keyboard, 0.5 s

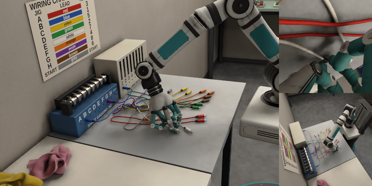R 78 654 1019, 36 86 -36, 62 -50 -60, 19, tips 0 28 100, 26 -8 108, 11 6 141, -11 4 140, -26 -9 108. Camera 666, -3 43 90, 100 8 0

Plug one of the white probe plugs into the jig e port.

> d29 r18 s40 k2 e10 l2 x15
